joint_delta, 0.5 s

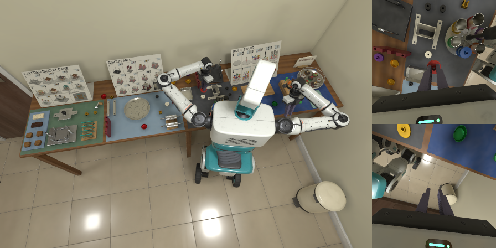R joints 112 83 -102 129 -75 113 22, 253 -381 964, -28 -14 -95, 43 -90 0, 26. L joints 114 50 -105 111 -74 88 6, 419 219 975, 0 0 -100, -80 -60 0, 14. Torso joints 332. Base. Camera -494 247 2175, 45 6 -89, 10 -100 -2

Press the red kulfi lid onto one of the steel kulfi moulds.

R500500500500500500499500 L474393525450508489477486 B500500500
